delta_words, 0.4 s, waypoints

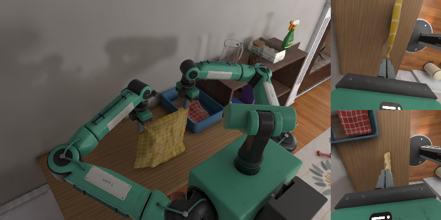R 130 848 995, 0 100 0, 63 0 -78, 2. L -77 842 830, 0 100 0, 62 0 -79, 2. Base. Camera 1158, 3 66 75, 100 -4 0

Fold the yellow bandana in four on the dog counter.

R left 19 down 10 away 23 tipaway 0 open 1 L left 18 down 10 away 23 tipaway 0 open 1 B500500500
